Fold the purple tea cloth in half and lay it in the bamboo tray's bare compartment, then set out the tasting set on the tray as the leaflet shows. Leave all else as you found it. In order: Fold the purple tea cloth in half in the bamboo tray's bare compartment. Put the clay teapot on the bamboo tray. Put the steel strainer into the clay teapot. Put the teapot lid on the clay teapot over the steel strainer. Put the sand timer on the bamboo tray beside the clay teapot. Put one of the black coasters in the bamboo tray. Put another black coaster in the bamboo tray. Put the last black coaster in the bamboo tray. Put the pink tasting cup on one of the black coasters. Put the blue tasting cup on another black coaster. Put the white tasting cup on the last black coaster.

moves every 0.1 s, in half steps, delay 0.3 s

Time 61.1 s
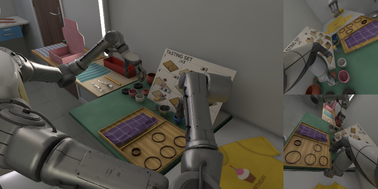C531 R540629412499600501469499595069t512509634i526592635m507594635r489543571e520597310 L486639528508600496417509555089t510501634i525395637m507396635r489457571e391631516

R556466419500524500500t500499500i500501500r500500501 L552516583499474491500t500501499
R551476423500526500500 L560516579500478492500i501496498
R543486436500528500500i500501500 L563516574500482494500i501496498
R527498458500524500500t500499500 L561518569500480494500t500497501i501493498m500501500
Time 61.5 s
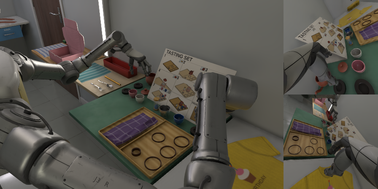C531 R550622397500600502485498599063t512512634i526591635m507592635r489543571e516589296 L493642545514599494410515541090t510502634i525397637m507396635r489456571e396627517

R513506479500516500500 L552522562500478492500t500492501i500495499m500504500r500500498
R502504492498508499500 L535522544500480494500t500501500i500494498m500499500r501500500
L516516524500484494500i500498498m500498500r500500501
L504508507i500501499r500500501
